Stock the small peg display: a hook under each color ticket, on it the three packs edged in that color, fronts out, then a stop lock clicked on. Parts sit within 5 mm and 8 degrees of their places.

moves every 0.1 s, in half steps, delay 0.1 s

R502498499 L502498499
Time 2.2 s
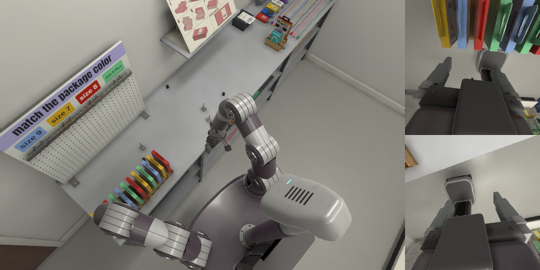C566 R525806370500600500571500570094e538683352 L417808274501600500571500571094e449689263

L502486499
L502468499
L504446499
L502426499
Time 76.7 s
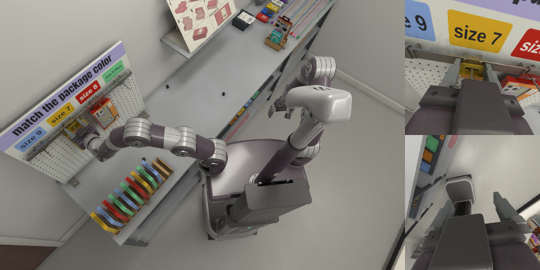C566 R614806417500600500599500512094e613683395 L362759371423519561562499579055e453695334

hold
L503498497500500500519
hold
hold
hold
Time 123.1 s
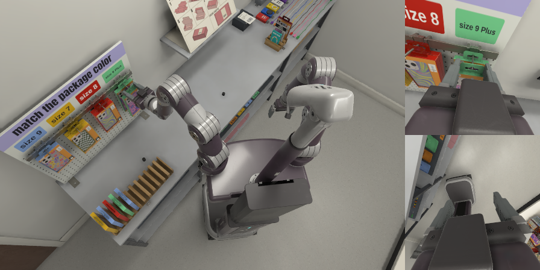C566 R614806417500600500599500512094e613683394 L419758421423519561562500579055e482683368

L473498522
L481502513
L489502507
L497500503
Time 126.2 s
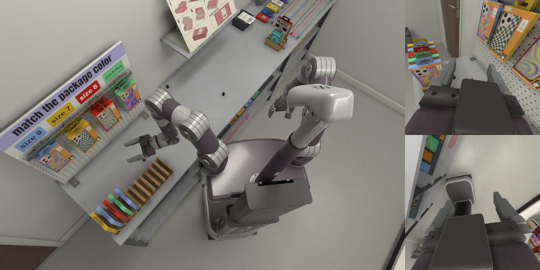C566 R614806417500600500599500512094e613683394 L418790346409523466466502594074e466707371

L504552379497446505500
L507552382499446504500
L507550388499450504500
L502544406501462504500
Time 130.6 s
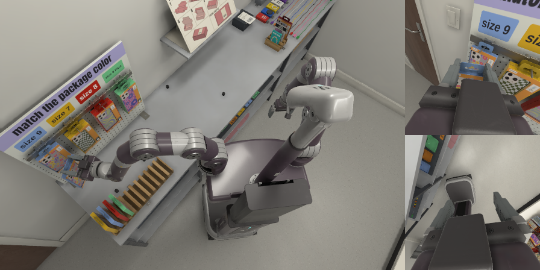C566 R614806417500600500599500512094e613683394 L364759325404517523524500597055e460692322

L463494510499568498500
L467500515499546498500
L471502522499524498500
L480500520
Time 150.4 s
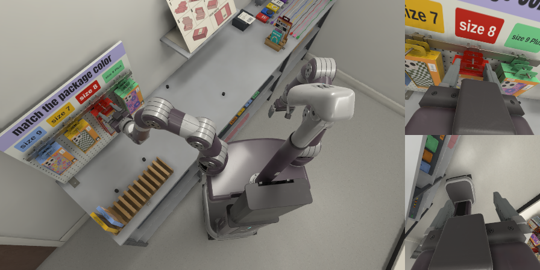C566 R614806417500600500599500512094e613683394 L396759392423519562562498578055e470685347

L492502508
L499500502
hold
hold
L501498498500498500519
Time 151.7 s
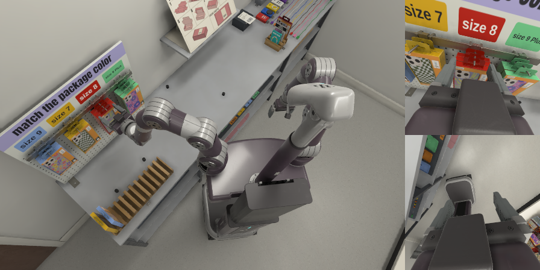C566 R614806417500600500599500512094e613683394 L399759387421519559560498580074e471684346

L504544391501456496500
L486560386499448496500
L483564382499446496500
L486564381499444496500
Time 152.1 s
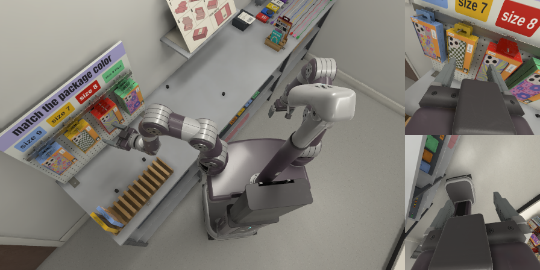C566 R614806417500600500599500512094e613683394 L400769363407521531531497595074e469688343

L490562378497444497500
L496560377496444499500
L500560378496442499500
L502560379496442499500
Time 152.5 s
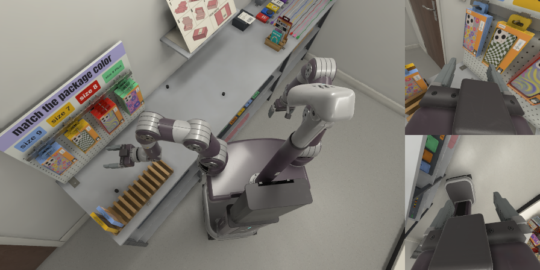C566 R614806417500600500599500512094e613683394 L398782337403523492491498600074e462699342

L506560378496442501500
L511558379497440503500
L515558380497440503500
L518556383497442503500
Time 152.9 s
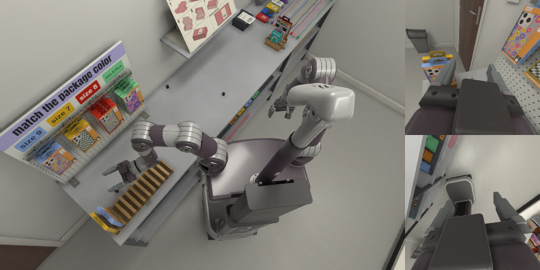C566 R614806417500600500599500512094e613683394 L399795312415521452451501587074e455712340

Re499500498 L517554388499446502500e458564476
L510548406499458502500
L501538434498474501500
L495522460500488500500
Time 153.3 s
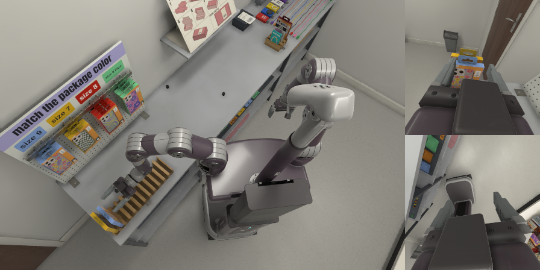C566 R613806417500600500599500512094e613683393 L401807290436518426424501566074e447726334

L495510481
L497506490
hold
hold
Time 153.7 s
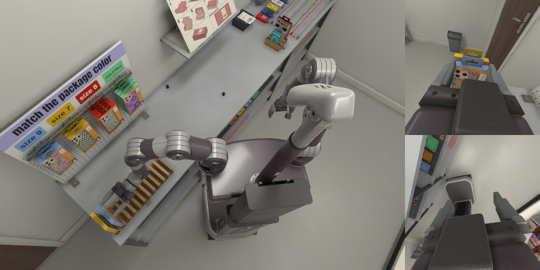C566 R614806417500600500599500512094e613683393 L400809286438518424422501563074e446730331

hold
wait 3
L492496488500498500500
L484496478
L485496477498498501500
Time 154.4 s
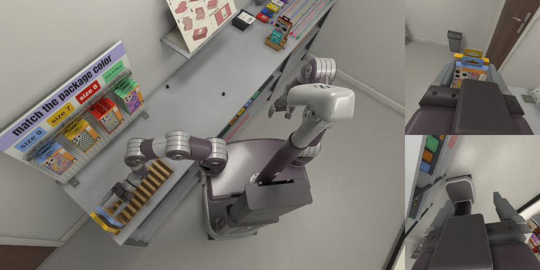C566 R614806417500600500599500512094e613683393 L399809285439518423422501563074e446730330

L491496484
L496498493
hold
hold
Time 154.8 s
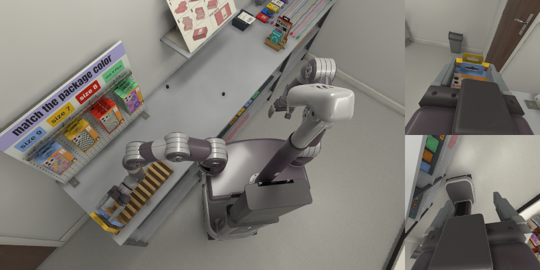C566 R614806417500600500599500512094e613683393 L396809281439518423422502562074e446731328

L502498499501500502479
L502498499
hold
hold
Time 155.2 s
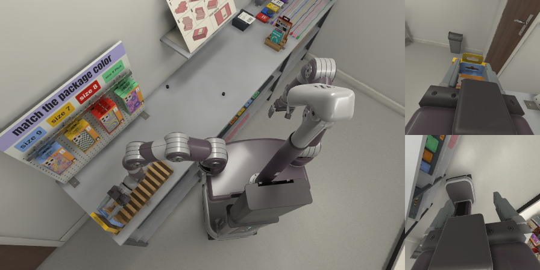C566 R614806417500600500599500512094e613683393 L396809281439517423421501562055e446731328

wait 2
L502476499500500500497
L501450502
L494422508
L482406517500500500500
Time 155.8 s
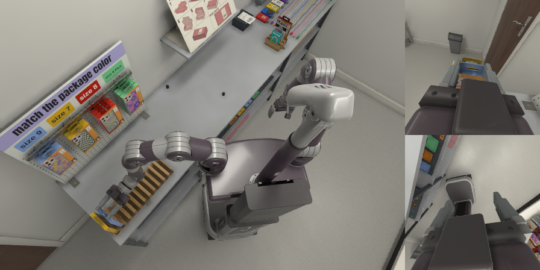C566 R613806417500600500599500512094e613683393 L396804282439517423422501562055e446726328

L463402531
L446404544
L437408550
L434410553500502500500
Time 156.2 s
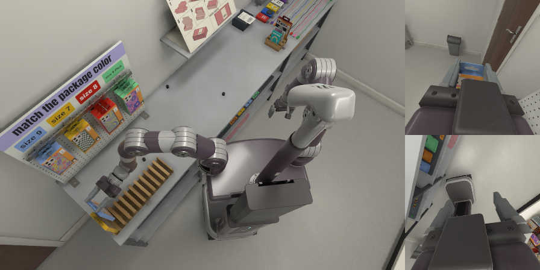C566 R614806417500600500599500511094e613683393 L388784288439518423422501562055e450710333

L433418558501520502500
L435426559501540502500
L448450551501556502500
L460472544501568502500
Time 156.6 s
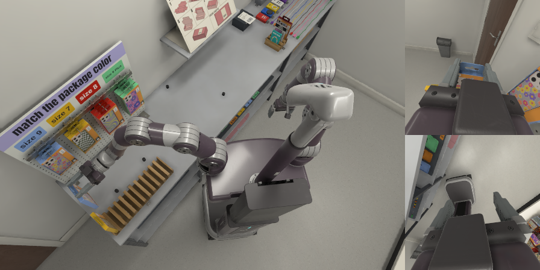C566 R613806417500600500599500512094e613683393 L372767301429518432431501573055e454699338

L470484541500572500500
L476488542500574500500
L479490543500574500500
L481490545499574498500
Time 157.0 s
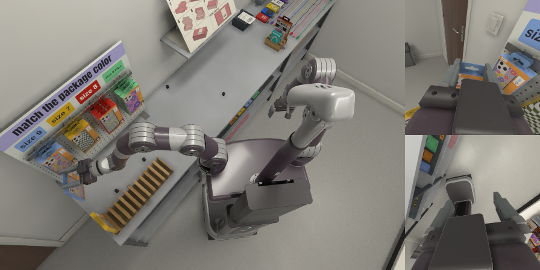C566 R614806417500600500599500512094e613683393 L364762310404517476476500597055e458694328

L485490543499574498500
L489490542500574500500
L489490544500574500500
L487492543501568498500
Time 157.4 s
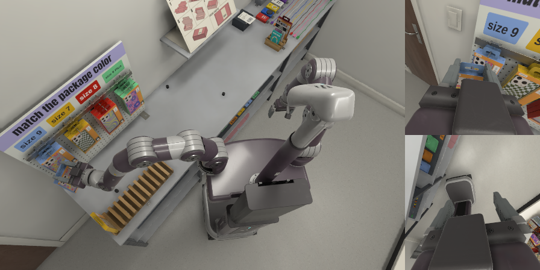C566 R614806417500600500599500512094e613683393 L359759320406517529530500596055e457697316

L481498538499548496500
L478502533499526498500
L484500525
L493498512
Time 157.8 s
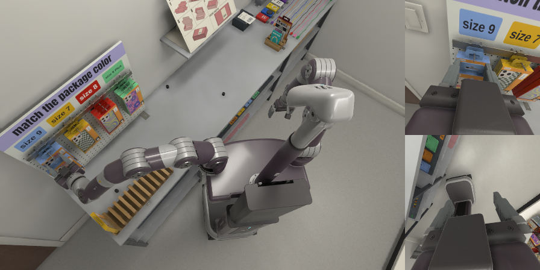C566 R613806417500600500599500512094e613683393 L354759329423518561562500579055e451705311

L499498504
hold
hold
hold
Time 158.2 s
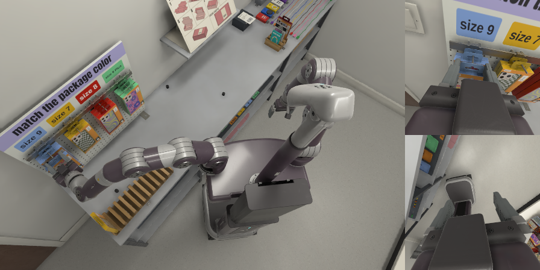C566 R614806417500600500599500512094e613683394 L352759330423518561562500578055e450706312

hold
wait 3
L504496501
hold
hold
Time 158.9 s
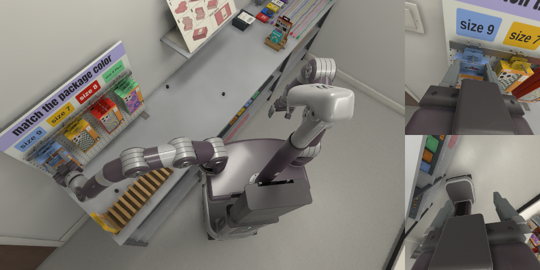C566 R614806417500600500599500512094e613683393 L353759330423518561562499578055e450706312

hold
L495498505
L487498514
L482498519501498502500
L480500518
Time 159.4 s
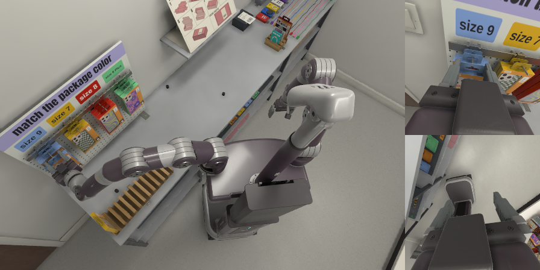C566 R614806417500600500599500512094e613683393 L351759332423518561562499578055e450707312

L485500514
L492502508
L497500503
hold
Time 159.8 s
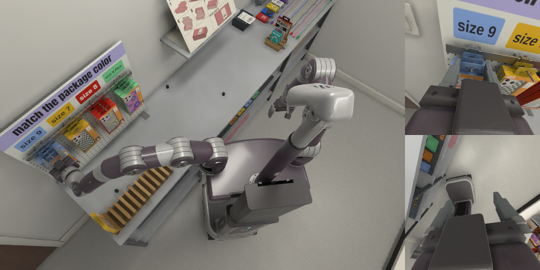C566 R614806417500600500599500512094e613683393 L347759335422517561561500579055e448710314

L504498499
hold
L502498499500500500519
hold
hold
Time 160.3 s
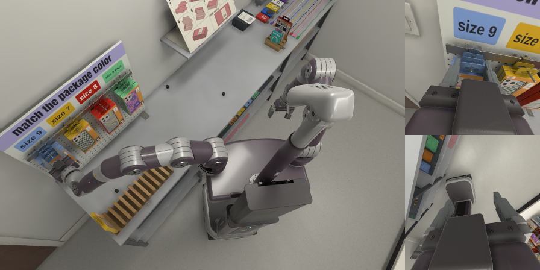C566 R614806417500600500599500512094e613683393 L347760335422517560561500579055e448710315

hold
L505498496
Re500496508 L521494486e499502498
L539492469502498499500
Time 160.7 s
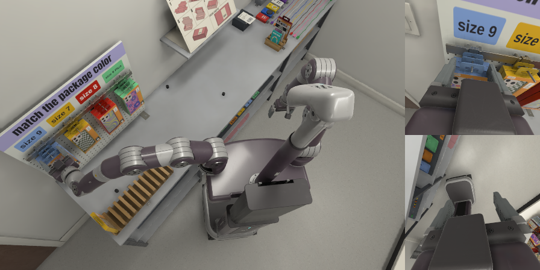C566 R614806417500600500599500512094e613683393 L347760335422517560561500579074e448710314

L556502447504486501500
L566524430506470500500
L560552424509452502500
L550576424511436501500
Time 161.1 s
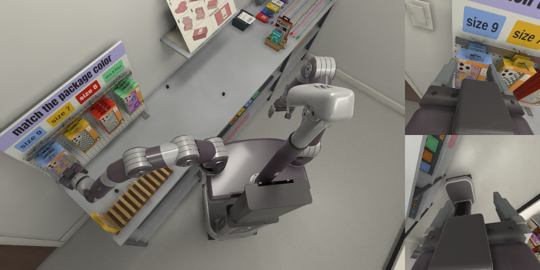C566 R614806417500600500599500512094e613683395 L358762325416516552552497585074e454704311

L549586429508428498500
L555586429505426495500
L564580429501426496500
L570578429498426494500
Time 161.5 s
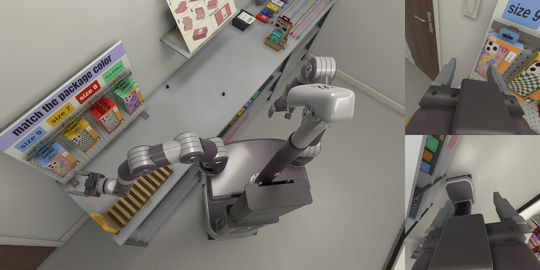C566 R614806417500600500599500512094e613683395 L369779309401515506504492600074e456708314

L576574430496424493500
L581572430494424493500
L579570431492426494500
L573568433492432494500
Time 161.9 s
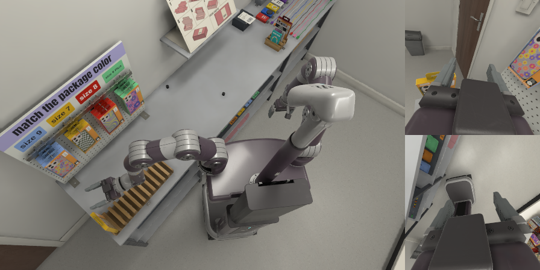C566 R614806417500600500599500512094e613683395 L385795294413518453452495587074e453717324

L548556441495450495500
L518540454497470497500
L502524468499486498500
L500510484
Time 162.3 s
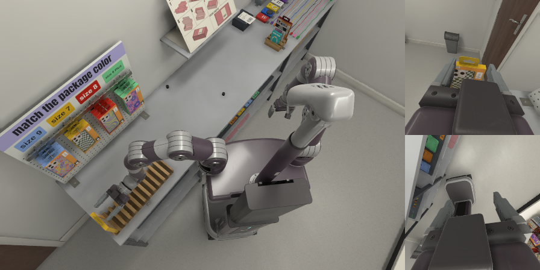C566 R613806417500600500599500512094e613683395 L395807281437518425423501564074e449730327

L500502494
hold
hold
hold
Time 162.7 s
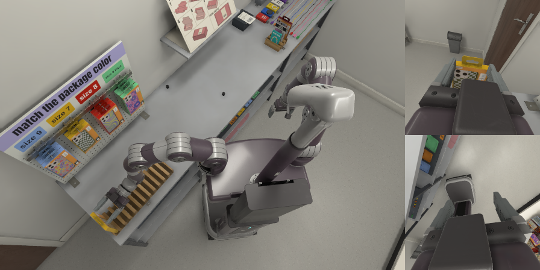C566 R614806417500600500599500512094e613683395 L394809279438518423422501563074e448731326

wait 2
L490498486502500501500
L481498474504500501500
L482498474
L489498482
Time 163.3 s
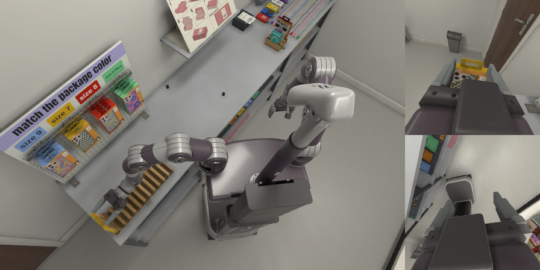C566 R614806417500600500599500512094e613683395 L392809276438519424422500563074e448732324

L495498491
hold
hold
L502496501500500500479
